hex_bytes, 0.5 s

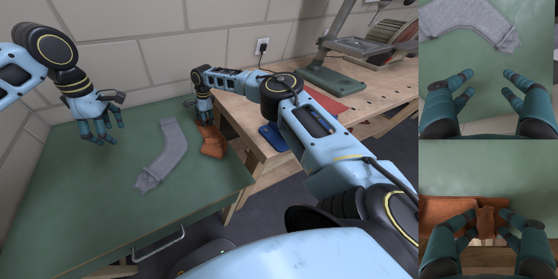R -25 468 535, 0 100 0, -42 0 91, 36, tips 18 -26 131, 19 26 131, -19 26 131, -19 -27 131. L -292 305 294, -1 100 0, 9 0 -100, 49, tips 18 32 131, 19 -32 131, -19 -33 131, -19 33 131. Base. Head -24 49. Camera 627, 0 75 66, 100 0 0

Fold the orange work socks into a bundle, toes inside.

7FD7BE800800800800D4580084F7FF8007B08008007AE8008008467FD800800800800800800900800800800800800800800800800800800800800800800800800
